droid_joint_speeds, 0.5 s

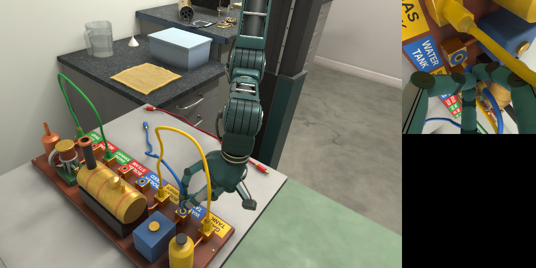R joints -34 26 74 -1 -101 69, 524 189 88, 52 -38 -76, 63 -42 65, 2, tips 0 1 142, 12 7 151, -12 7 150. Torso joints 833. Base. Camera 806 468 581, -59 -53 -61, -69 72 5

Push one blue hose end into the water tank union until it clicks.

[0.01, 0.00, -0.07, 0.04, 0.06, -0.01, 0.88, 0.000, 0.000, 0.000, 0.000, 0.000, -0.002, 0.000, 0.000, 0.000, 0.000, 0.000, 0.000, 0.000]
